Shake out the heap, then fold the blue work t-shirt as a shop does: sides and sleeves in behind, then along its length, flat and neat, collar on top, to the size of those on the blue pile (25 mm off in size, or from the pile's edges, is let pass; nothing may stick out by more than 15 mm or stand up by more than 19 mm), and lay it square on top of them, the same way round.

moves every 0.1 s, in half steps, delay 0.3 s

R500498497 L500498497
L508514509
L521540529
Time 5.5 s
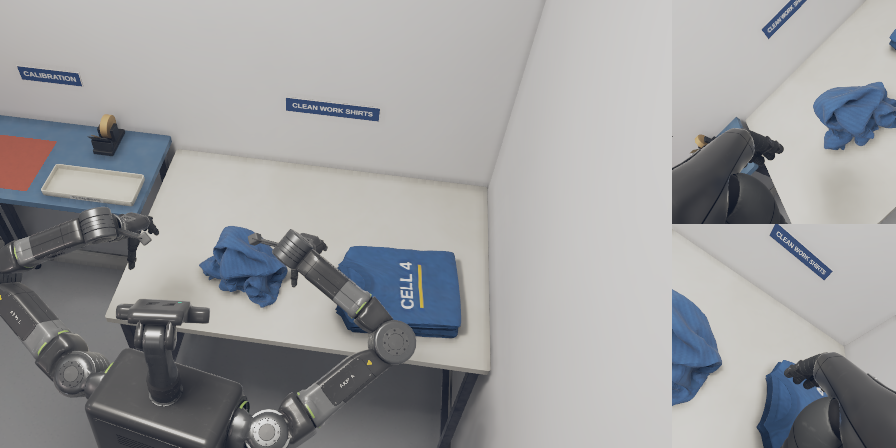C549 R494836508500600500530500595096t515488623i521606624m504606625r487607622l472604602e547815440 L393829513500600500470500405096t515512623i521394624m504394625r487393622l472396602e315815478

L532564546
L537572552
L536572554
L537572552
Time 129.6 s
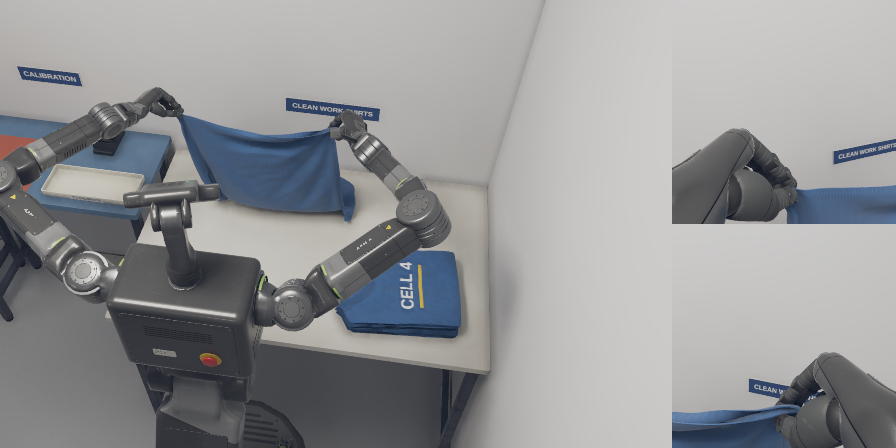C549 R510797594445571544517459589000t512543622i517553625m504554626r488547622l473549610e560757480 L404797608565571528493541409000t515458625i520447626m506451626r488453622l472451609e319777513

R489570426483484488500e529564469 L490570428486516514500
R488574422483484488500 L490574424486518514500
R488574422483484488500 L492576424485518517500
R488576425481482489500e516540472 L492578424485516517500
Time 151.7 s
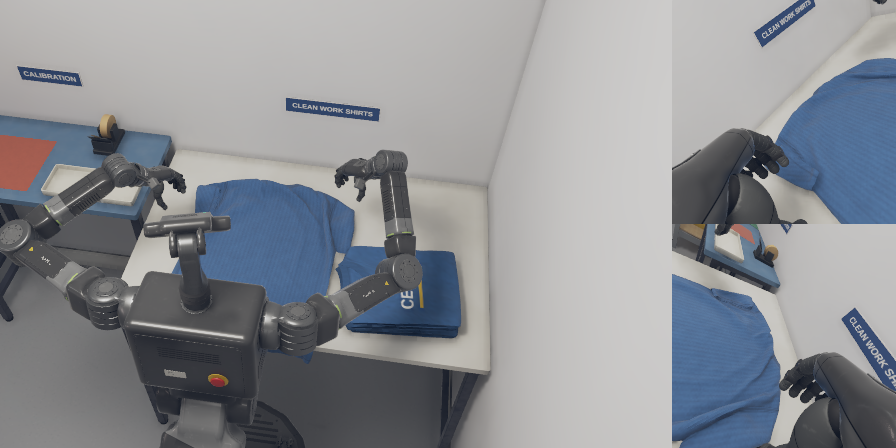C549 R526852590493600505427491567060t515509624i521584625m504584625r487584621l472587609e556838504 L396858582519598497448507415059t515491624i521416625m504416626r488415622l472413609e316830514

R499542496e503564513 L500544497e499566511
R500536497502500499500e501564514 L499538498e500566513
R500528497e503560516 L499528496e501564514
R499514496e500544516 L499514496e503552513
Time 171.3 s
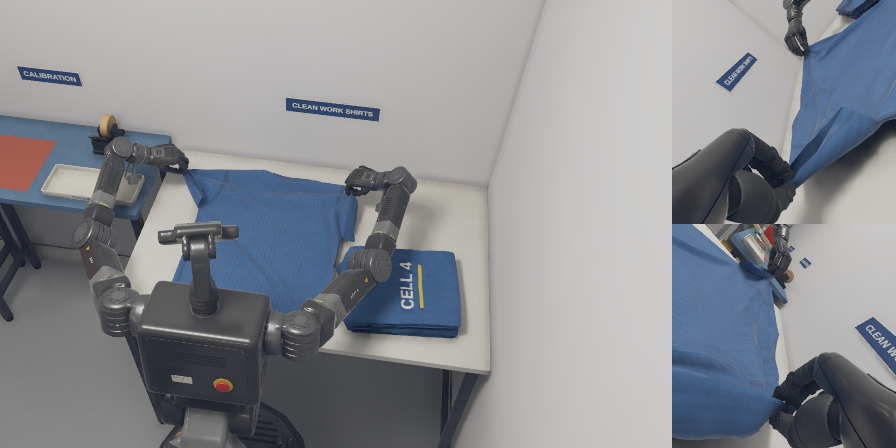C549 R531885620481591536411468534000t518542623i525556626m505553626r487547621l472549610e540860526 L389882635529591531407534484000t517453621i521441626m504446624r488449622l472447609e346862545

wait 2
R496494498501500504500 L489498496502498496500
R493492498502500506500 L478498495504494492500
R490492500503500507500 L468498495504494489500
R490494500503500507500 L469498497503494487500
R490494500503500507500 L469498500503494487500
R492494499503502507500 L470500498503494487500
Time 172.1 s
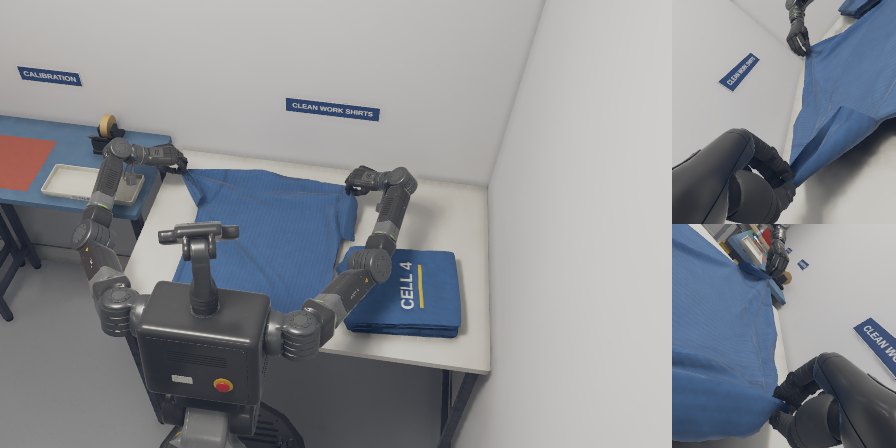C549 R531884620479591536412466533000t518542623i525556626m505553626r487547621l472549610e540860526 L388882635530590532409537483000t517453621i521441626m504446624r488449622l472447609e345863544

R492492499503502507500 L469496497504494489500
R493492498503500507500 L471498495504494489500
R492492499503500507500 L469498497504494489500
R493494501503500507500 L472498497504494489500
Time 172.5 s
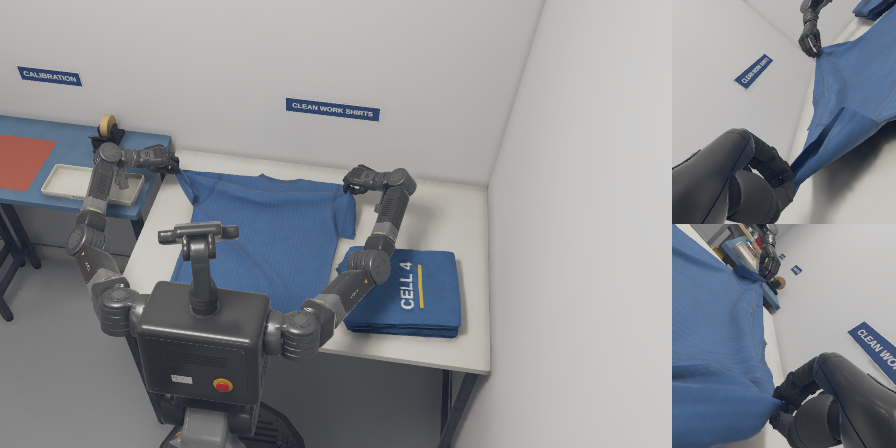C549 R529884621475589538414461533000t518542623i525556626m505553626r487547621l472549610e539861526 L382882635536587535413544480000t517453621i521441626m504446624r488449622l472447609e342865541

R494494499 L480498498
L493498498502498496500
hold
hold
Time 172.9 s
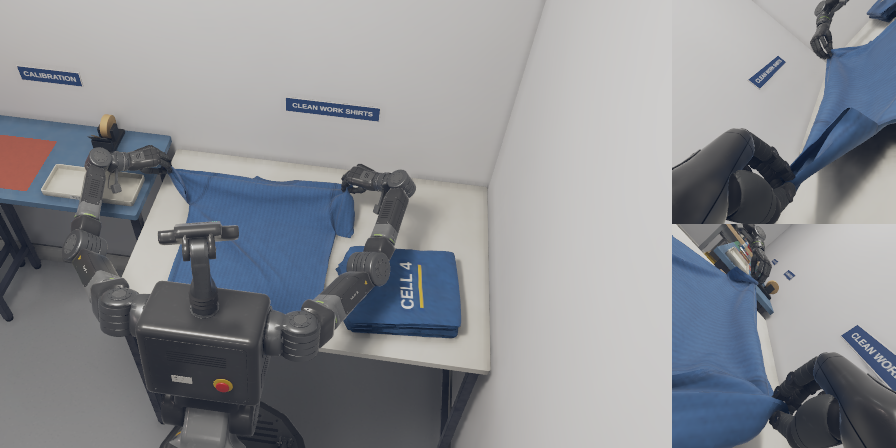C549 R527883622470587540416456532000t518542623i525556626m505553626r487547621l472549610e539863526 L376882635541583538417551478000t517453621i521441626m504446624r488449622l472447609e339867539

L500496497
hold
hold
hold
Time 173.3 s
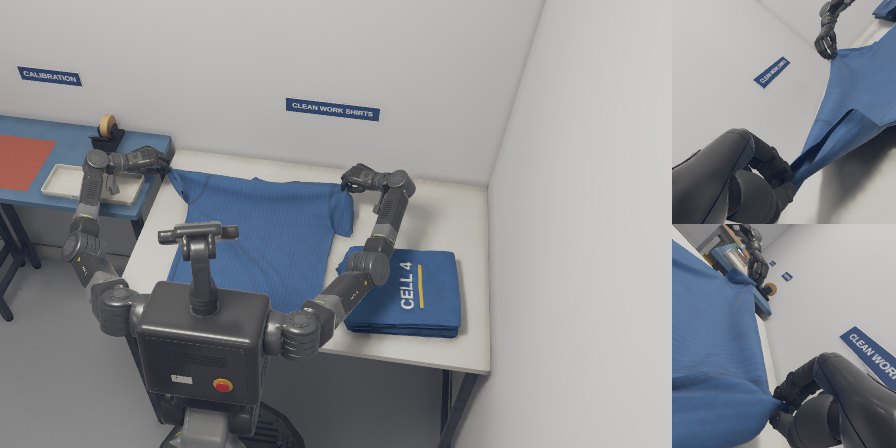C549 R527882622470586540416456532000t518542623i525556626m505553626r487547621l472549610e539863526 L376882635542582539418553478000t517453621i521441626m504446624r488449622l472447609e339868538

hold
R500498497
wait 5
R500508500503500500500 L504500499
R499520506506500501500 L507502502
R499528508507500499500 L509502505
R498528510507500499500 L509502505503500500500e509494508
R498526510509500498500 L509500505e507494505
R499528508509502498500 L508502504503500500500
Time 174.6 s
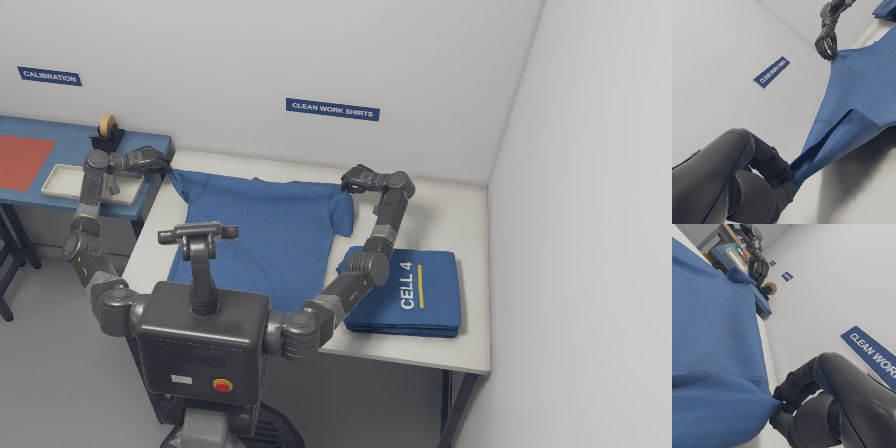C549 R527884623470586542416455531000t518542623i525556626m505553626r487547621l472549610e539863526 L376883635542582539418553478000t517453621i521441626m504446624r488449622l472447609e340868539

R499528508509502498500 L508502504
R500528510507500499500 L511502504503500500500
R499524511507500499500 L511500504
R498522507507500499500 L510502502
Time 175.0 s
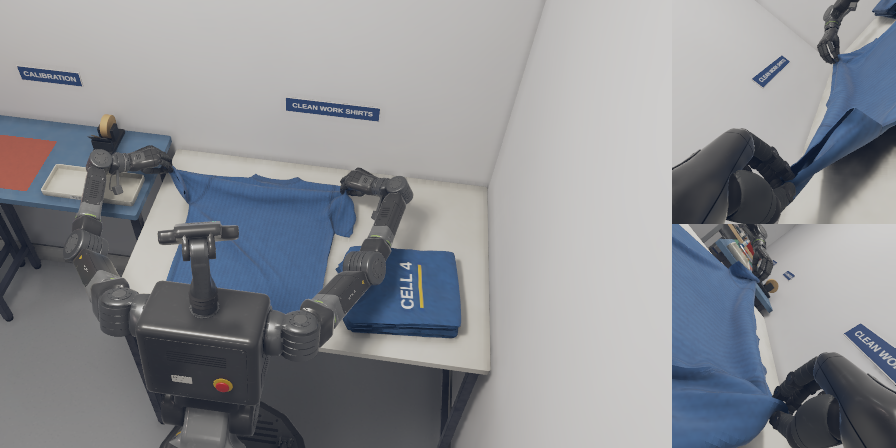C549 R526890625470584546416454529000t518542623i525556626m505553627r487547621l472549610e537864527 L378884637542581540418553478000t517453621i521441626m504446624r488449622l472447609e341867540

R497516503 L506500501502500499500
hold
hold
hold
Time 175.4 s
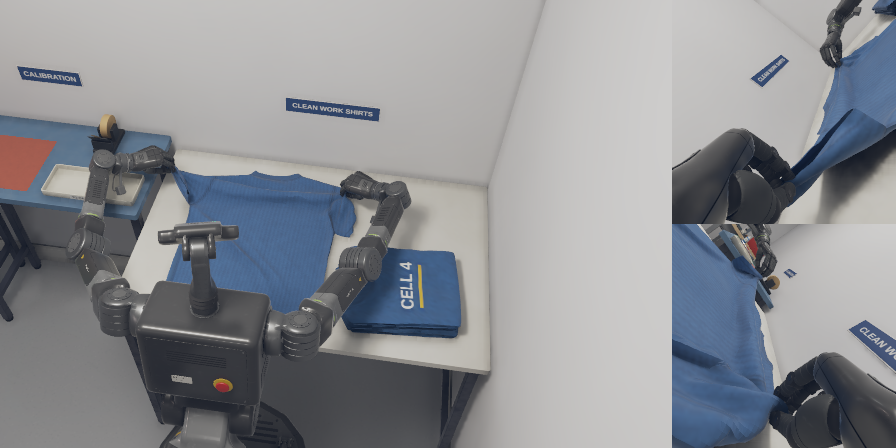C549 R527895628471582550416453528000t518542623i525556626m505553627r487547621l472549610e534862530 L379885638542581541418553479000t517453621i521441626m504446624r488449622l472447609e342868540

hold
hold
R501498494
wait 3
R490476498501502494500
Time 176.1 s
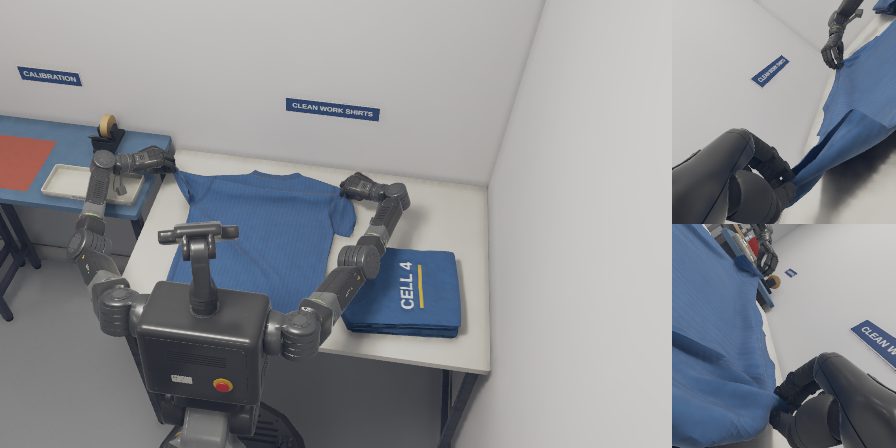C549 R526897628471581551416453527000t518542623i525556626m505553627r487547621l472549610e533861530 L380885638542581541418554479000t517453621i521441626m504446624r488449622l472447609e342868540

R480456498500504490500
R470442498499506486500
R467438501496506485500e514502491
R457438504495508484500e507488499
R445442506493508482500
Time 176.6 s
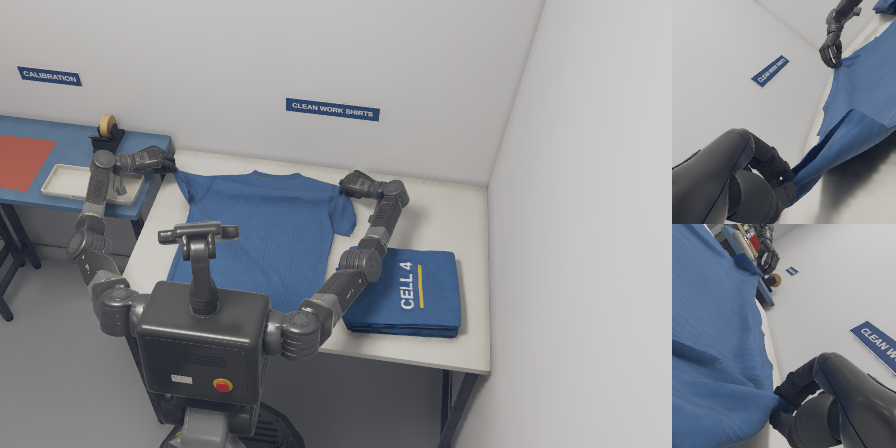C549 R525893629474582551415456528000t518542623i525556626m505553627r487547621l472549610e535866528 L380885639542581541418553479000t517453621i521441626m504446624r488449622l472447609e342868540

R435446506494510479500
R434448507491510479500
R437456508492510481500
R438472506492508483500
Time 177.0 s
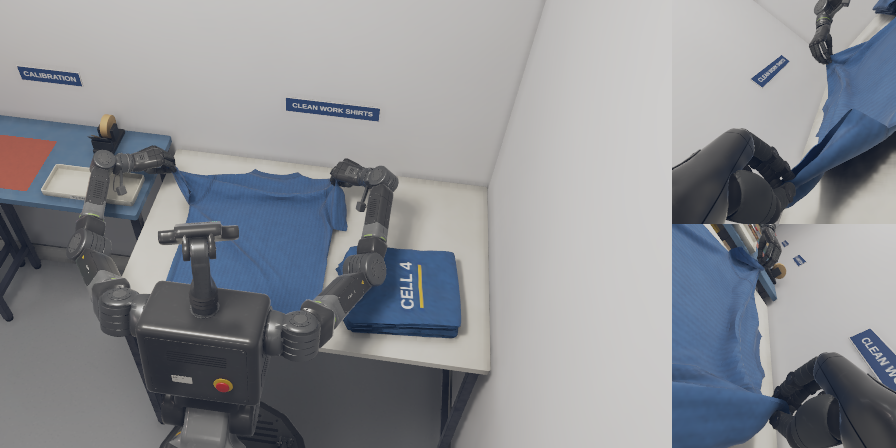C549 R518882630486586549412467533000t518542623i525556626m505553626r487547621l472549610e537865527 L380885638542581541418553479000t517453621i521441626m504446624r488449622l472447609e342868540

R441486507493506485500
R441488507494506487500
R443488505494506487500
R443488505496508485500
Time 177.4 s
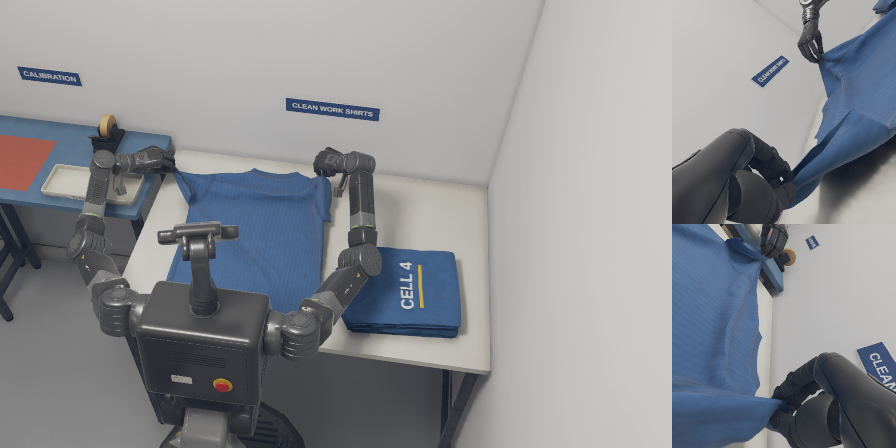C549 R506875631500590544411480541000t518542623i525556626m505553626r487547621l472549610e533861530 L380885638542581541418554479000t517453621i521441626m504446624r488449622l472447609e342868540

R438500506495508484500
R431516507493508482500
R424530508491510482500
R422534509491510482500
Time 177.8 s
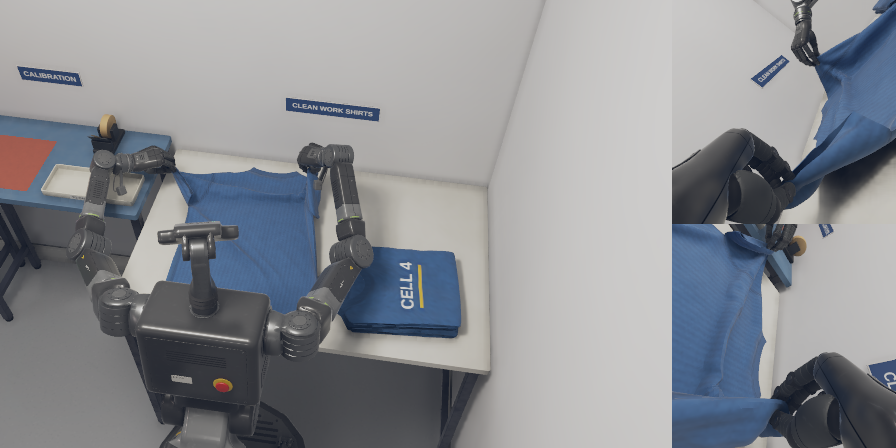C549 R495873633511591540411490545000t518542623i525556626m505553626r487547621l472549610e526857534 L380885638542581541418554479000t517453621i521441626m504446624r488449622l472447609e342868540

R431538510493510482500
R443546505496508485500
R454552504497506487500
R457554504496506488500 L503496497
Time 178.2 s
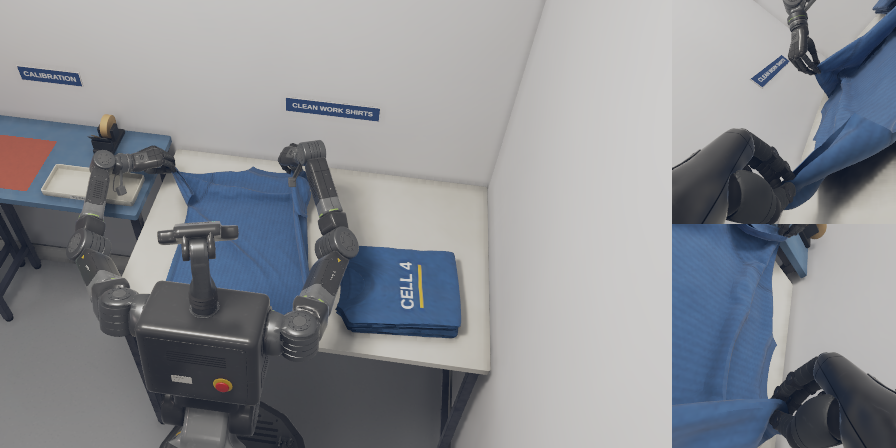C549 R482878635524591534414504551000t518542623i525556626m505553626r487547621l472549610e515855538 L380885639542581541418554479000t517453621i521441626m504446624r488449622l472447609e342868540

R461558506496506488500
R470560504498506491500e451502503
R483548501501504494500e473502501
R496522498e488500502
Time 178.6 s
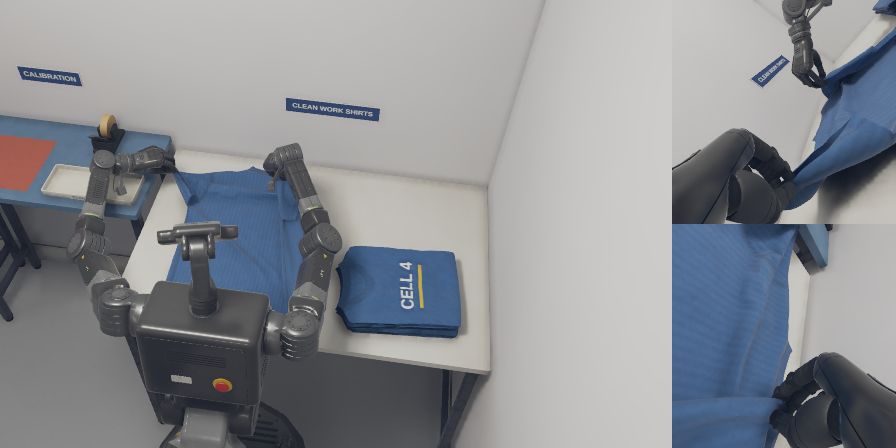C549 R472888637534589530417514554000t518542623i525556626m505553626r487547621l472549610e504855541 L380885639542581541418553479000t517453621i521441626m504446624r488449622l472447609e342868540

Re494500502
hold
hold
hold
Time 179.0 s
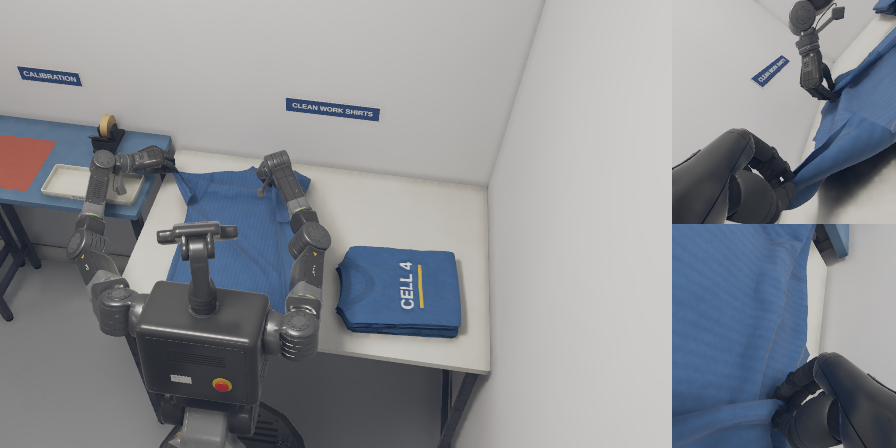C549 R468897638539588528420518557000t518542623i525556626m505553626r487547621l472549610e498855541 L379885639542581541418554479000t517453621i521441626m504446624r488449622l472447609e342868541

hold
hold
R503498497
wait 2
R502496496
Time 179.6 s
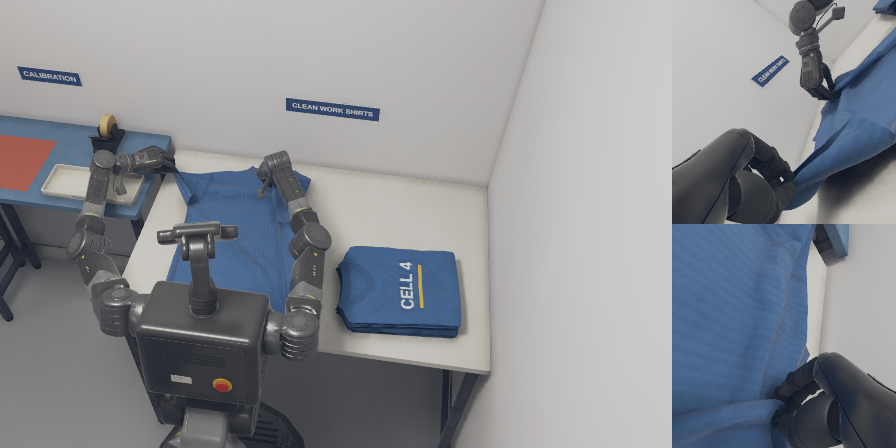C549 R468897638539588528419518557000t518542623i525556626m505553626r487547621l472549610e499856541 L380885639542581541418554479000t517453621i521441626m504446624r488449622l472447609e342868541

hold
R502496496t501526487m499490494
R499498498t500516493i495489495m499495496r500505500l499505500
R496496498t498503499i496495498m499501498r500507500l500508500
R493496498t498489501i497506499m501510499r500514500l500514500e487488503
R493496498t498493501i498500499m501505499r500507500l501506500e487484503
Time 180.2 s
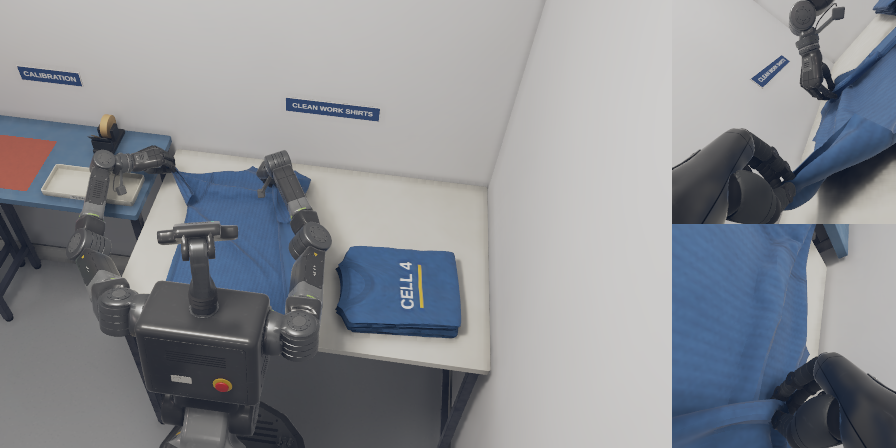C549 R468897638539588528419518557000t517542623i525556626m504552626r487547621l472549610e499856541 L380885639542581541418554479000t517453621i521441626m504446624r488449622l472447609e342868541

R493496498500500500500t499488501i498507499m501509500r500508500l500506500e486484501
R495490497501498502500t500495500i499503500m500503500l500504500e493488501
R501474492502496506500t500492500i500508500m500507500r500509500l500509500e518496501
R507458489504492512500t500497500i501503500m500503500r500504500l500505500e540500499
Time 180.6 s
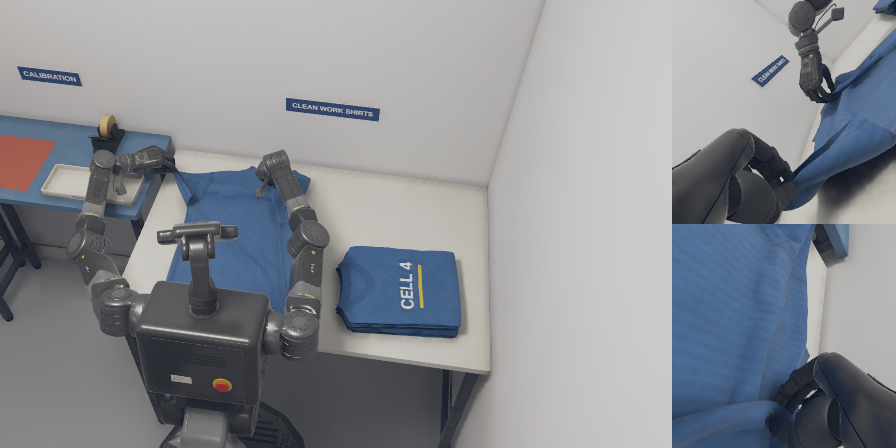C549 R467897638539588528420518557009t515535624i521559625m504559625r487559621l472560610e497854541 L379885639542581541418554479000t517453621i521441626m504446624r488449622l472447609e342868541

R510448487505492516500t500493500i501508500m500507500r500508500l500508500e547500498
R516450487507490518500t500497500i500504500m500503500r500503500l500504500
R527454486505490519500t500492500i500508500m500508500r500508500l500508500
R541462484506490521500t500497500i500503500m500503500r500503500l500503500
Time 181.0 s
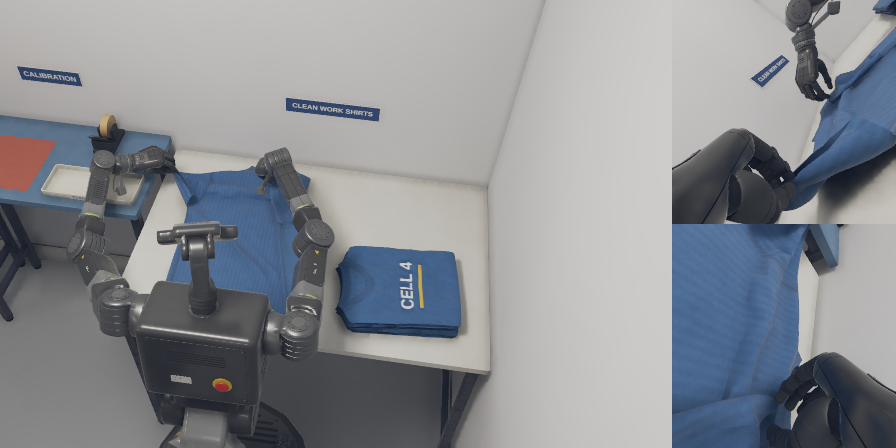C549 R466892637534589531417513554023t515528624i521565625m504566625r487566621l472568610e501853541 L380885639542581541418554479000t517453621i521441626m504446624r488449622l472447609e342868541

R551464484506490521500t500492500i500507500m500507500r500507500l500507499
R554464484508490519500t500497500i500503500m500503500r500503500l500503499
R553460483508490519500t500492500i500507500m500508500r500508500l500507500
R546466483507492518500t501493500i500506500m500507500r500507500l500507500
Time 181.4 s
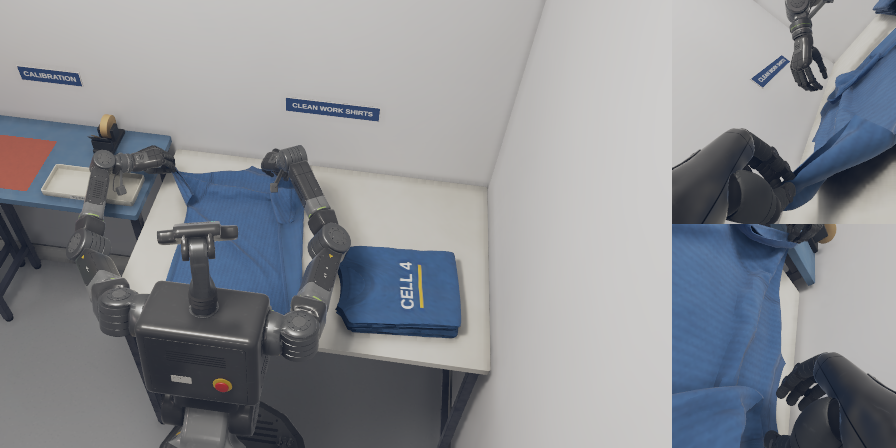C549 R471884635520591536413500549036t515522624i521573625m504572625r487573621l472575610e512854539 L379885639542581541418554479000t517453621i521441626m504446624r488449622l472447609e342868541

R530476489504494512500r500505500
hold
Rt500499500
hold
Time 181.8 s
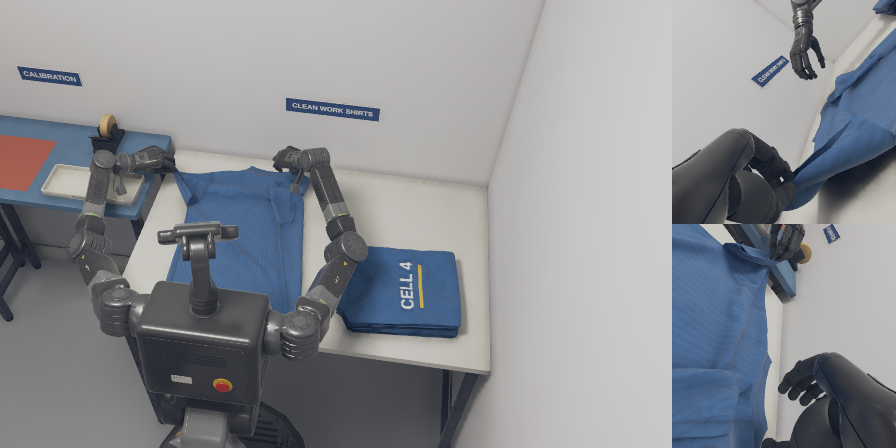C549 R480877633507591542411487543052t515513624i521580625m504581625r487581621l472583609e524857535 L380885639542581541418554479000t517453621i521441626m504446624r488449622l472447609e342868541

hold
hold
hold
R500500497
hold
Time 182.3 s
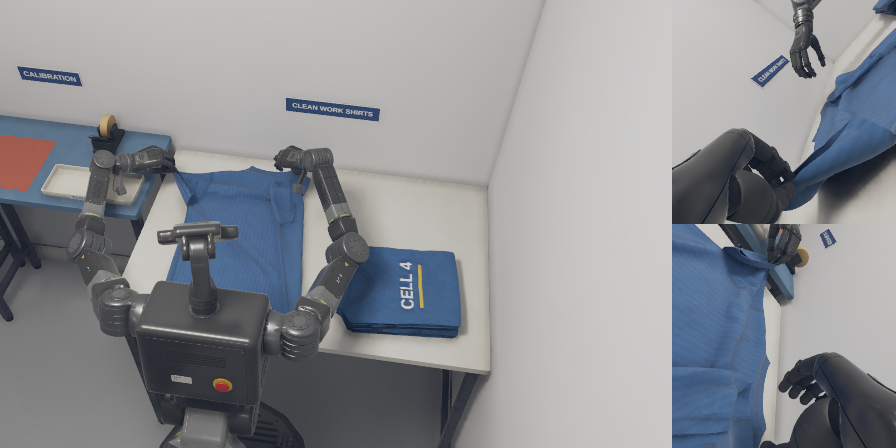C549 R480877633506591542411486542055t515512624i521581625m504582625r487582621l472585609e525858535 L380885639542581541418554479000t517453621i521441626m504446624r488449622l472447609e342868541

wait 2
R501518486500490500500t500502500i500499500m500499500r500499500l500498500
R503536475502482499500t500506500i500495500m500495500r500495500l500494500
R506552467502474499500
R505550468502476499500t500505500i500495500m500496500r500495500l500496500
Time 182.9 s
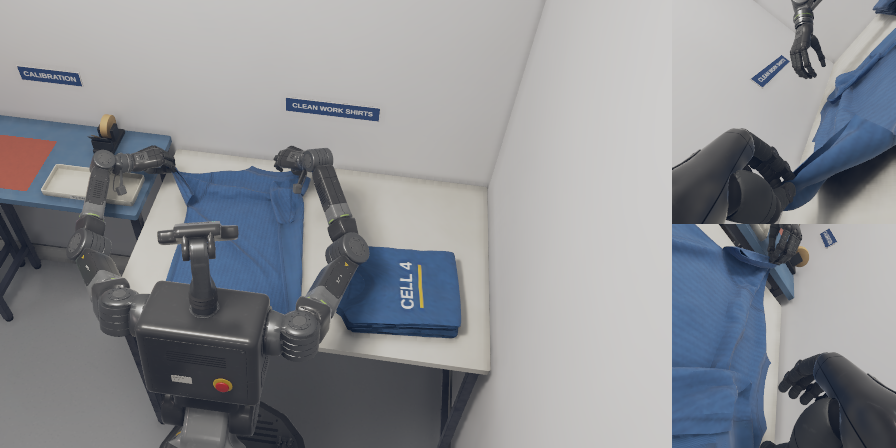C549 R480877633506591542411486543055t515512624i521581625m504582625r487582621l472585609e525858535 L380885639542581541418554479000t517453621i521441626m504446624r488449622l472447609e342868541

R502546477502482499500i500499500m500500501
R500540487t500510499i500495500m500498500
R501536494t500501500i500499500m500499500
R502534496t500508499i500495500m500496499
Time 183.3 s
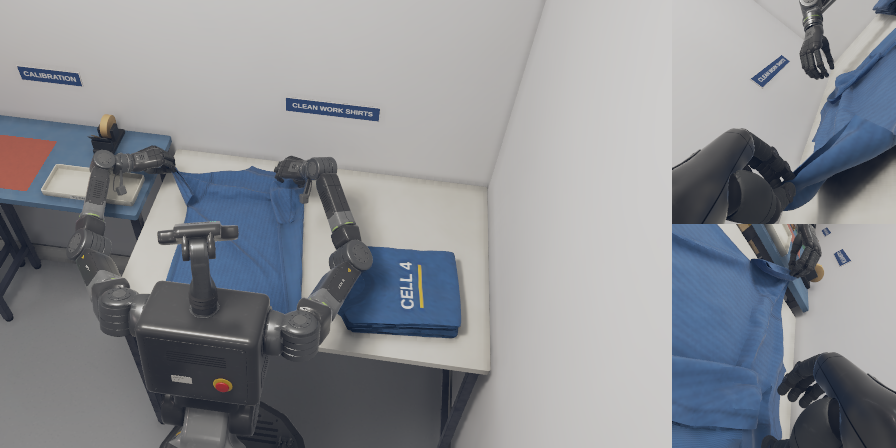C549 R480884629502590543406487532046t515517624i521577625m504578625r487578621l472579609e528864532 L380885639542581541418554479000t517453621i521441626m504446624r488449622l472447609e342868541

R502522499t500496500i500502500m500499500
hold
hold
hold
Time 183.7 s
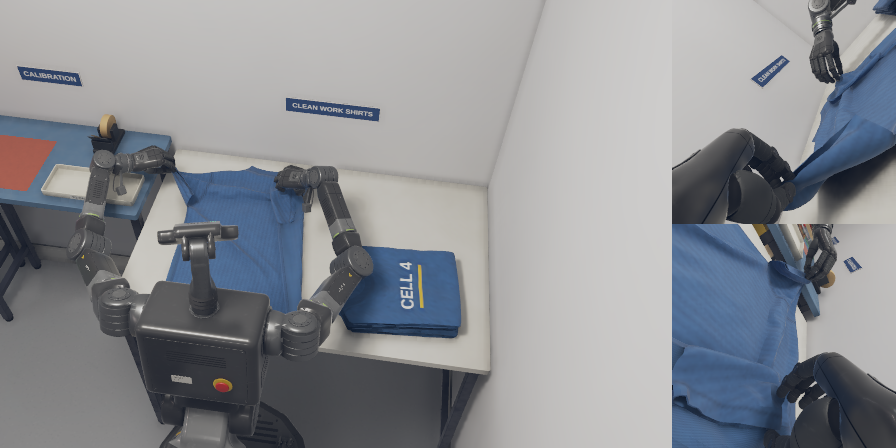C549 R480893627500590543404487526037t515522624i521573625m504576625r487576622l472578609e528868531 L380885639542581541418554479000t517453621i521441626m504446624r488449622l472447609e342868541

hold
Rl500499500
R502498496r500495500l500495500
Rt500511499i500495500m500497500l500494500
R502500496499500498500t501522495i500489498m500494498
Rt503530491i499484497m500491498r500498500
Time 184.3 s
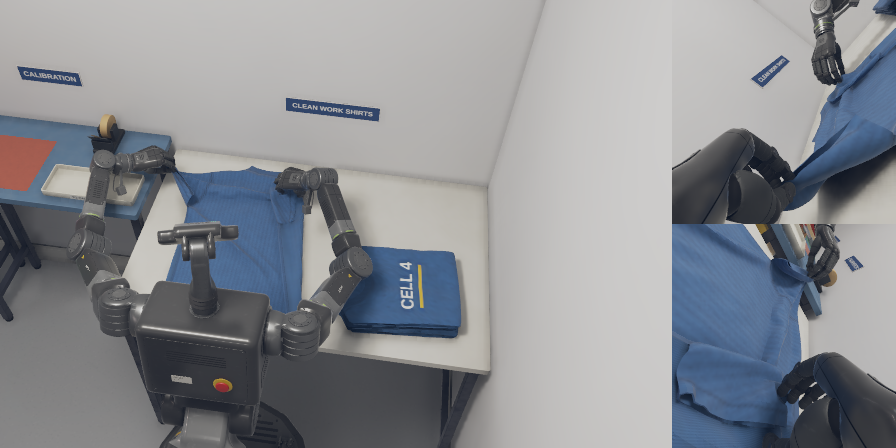C549 R480895627500590543404487526041t515519624i521575625m504575625r487576622l472578609e528869531 L380885639542581541418554479000t517453621i521441626m504446624r488449622l472447609e342868541

R502502496t502524492i499486497m500491498r500496500l500496500
Ri500490498m500492499r500494500l500495500
Rt501508498i500491498m500493500r500493500l500493500
Rt501509497i500490497m500495500r500494500l500494500
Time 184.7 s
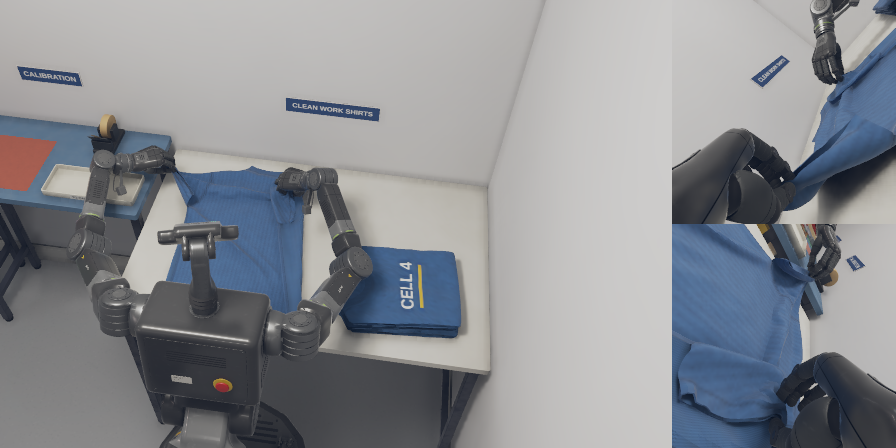C549 R480895627500590543404488526021t516534621i521568624m504571624r487571621l472572609e528869531 L380885639542581541418554479000t517453621i521441626m504446624r488449622l472447609e342868541

R502498499t501510496i499488497m500495499r500495500l500495500
Rt501512495i499487496m500495499r500496500l500496500
Rr500497500l500497500
Rt501513494i500486495m500495499r500497500l501497500
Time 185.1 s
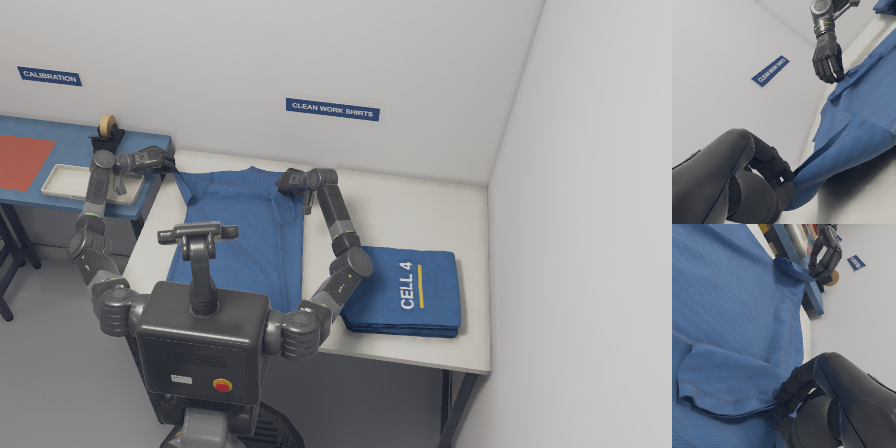C549 R480895627500590543404488526000t517547618i521561624m504561623r487564622l472566609e528869531 L380885639542581541418554479000t517453621i521441626m504446624r488449622l472447609e342868541

Rt501514494i500485495r500497500l501497500
Rm500495499
Rt501514494i500484495r500498500l500498500
Rt501515493i500483494m500497499r500498500l500498500
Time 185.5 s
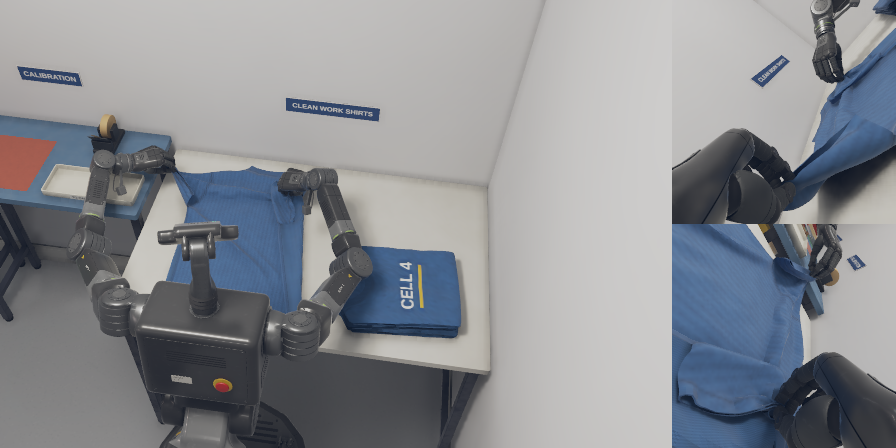C549 R480896627500590543404488526000t517547619i520561624m504558623r487559622l472561609e528869531 L380885639542581541418554479000t517453621i521441626m504446624r488449622l472447609e342868541

Ri499482494r500498500l500498500
Rt501515493i498482494m500497500r500498500l500498500
R499488498m500498500r500498500
R494474499t502516492i499481493m500498500r500498500l500498500
R488460502t502517491i499480492m500497499r500498500l500498500e493474511
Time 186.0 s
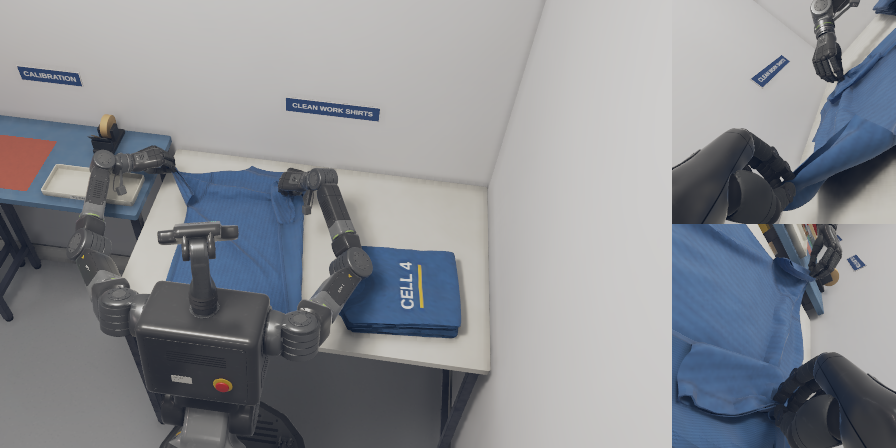C549 R480896627500590543404488526000t517549619i521561625m504553622r487555622l473557609e528869531 L380885639542581541418554479000t517453621i521441626m504446624r488449622l472447609e342868541

R486454501
R488462502r500499500
R494478499l500499500
hold
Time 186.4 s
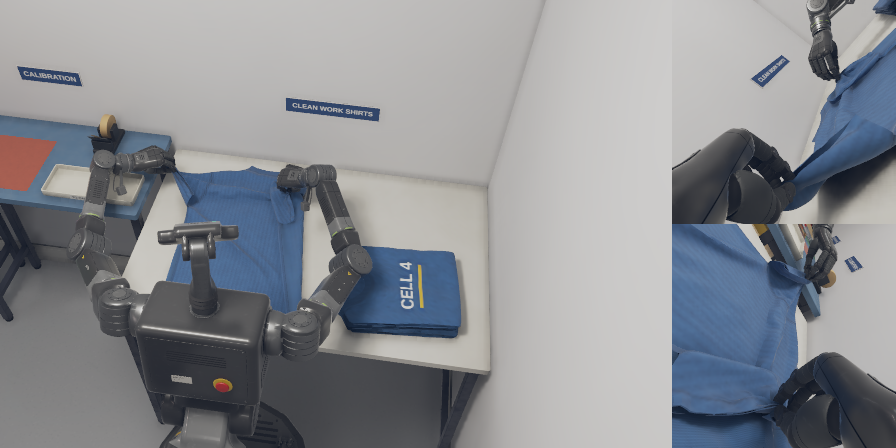C549 R479891627501590543404488526000t516549620i521561626m504550622r487553622l473555609e527867532 L380885639542581541418554479000t517453621i521441626m504446624r488449622l472447609e342868541

hold
hold
R497496497502502499500
R480484501503510497500
R461472506505518496500
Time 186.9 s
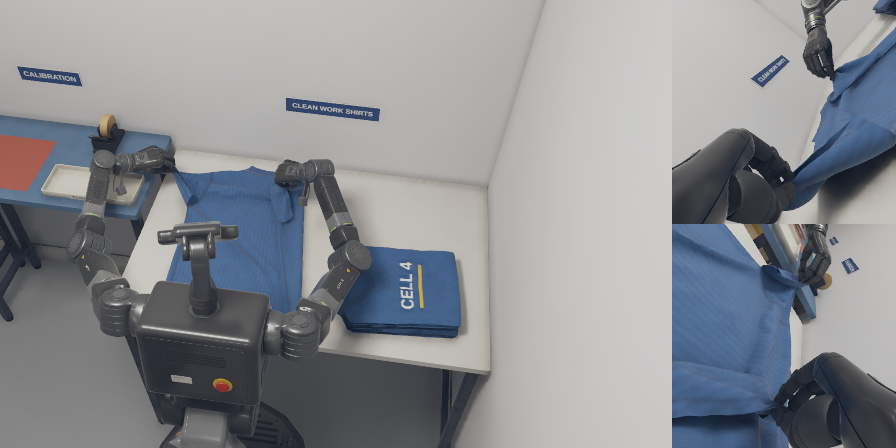C549 R477887628500590543404488526000t516549620i520561626m504550622r487552622l473553609e526864533 L380885639542581541418554479000t517453621i521441626m504446624r488449622l472447609e342868541

R446462510505524496500
R444464510505526496500
R441482509504520492500
R438502509503514487500
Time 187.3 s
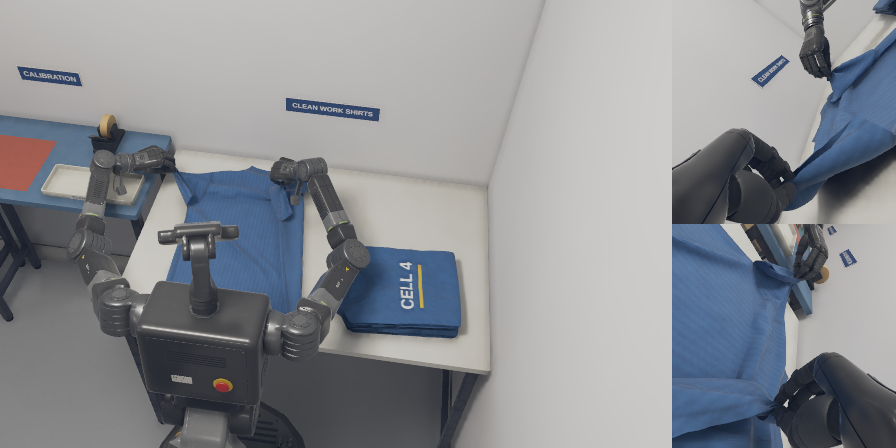C549 R473884629505590544406489533000t516549620i520561626m504550622r487552622l473553609e525863534 L380885639542581541418554479000t517453621i521441626m504446624r488449622l472447609e342868541

R435514512500510484500
R436518510500508484500
R442522508501508486500
R453530505501506489500
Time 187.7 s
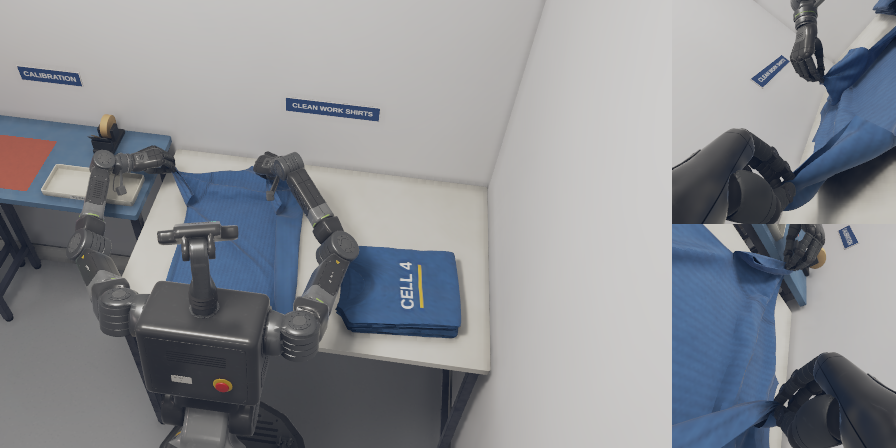C549 R462882631516588544411494545000t516549620i520561626m504550622r487552622l473553609e518859537 L380885639542581541418554479000t517453621i521441626m504446624r488449622l472447609e342868541

R458534506501506489500
R461536506501506489500
R461542503501508489500e445492506
R470546501500508490500e451488503
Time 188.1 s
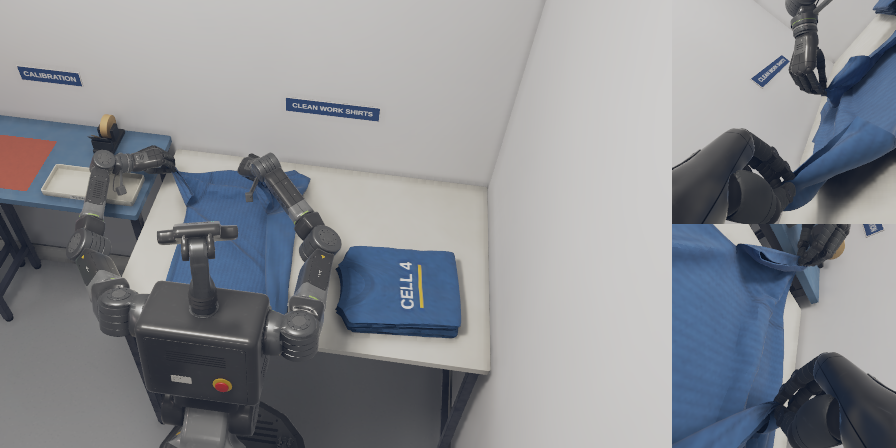C549 R451887633526586543413502549000t516549620i520561626m504550622r487552622l473553609e506858540 L379885639542581541418554479000t517453621i521441626m504446624r488449622l472447609e342868541

R483532498e468492502
R493512498500502497500e482496499
hold
hold
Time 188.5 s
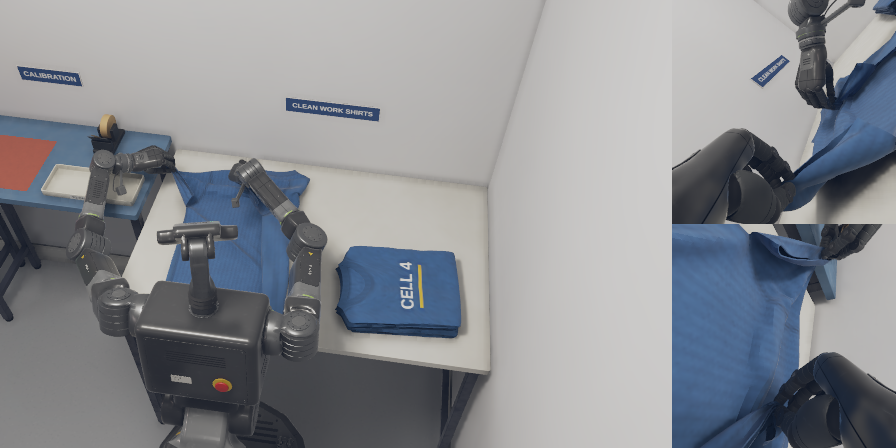C549 R445896635535584541416509553000t515549620i520561626m504550622r487552622l473553609e496857541 L379885639542581541418554479000t517453621i521441626m504446624r488449622l472447609e342868541

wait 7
R505498496499500498500
R509502492495500494500
R514504486491498489500
R517506483489498486500e487482503
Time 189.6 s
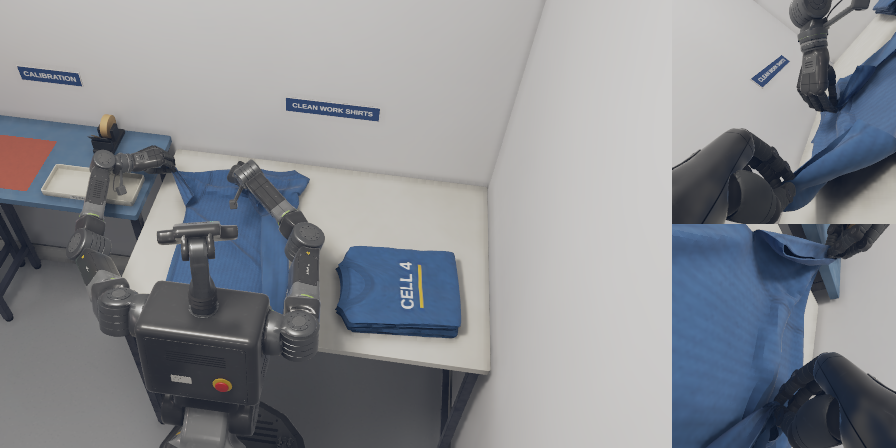C549 R444897635535584541416509553000t515549620i520561626m504550622r487552622l473553609e495856541 L380885639542581541418554479000t517453621i521441626m504446624r488449622l472447609e342868541

R519504482486498486500e487478503
R520504484486498486500e484476503
R519506482486498486500e483484501
hold
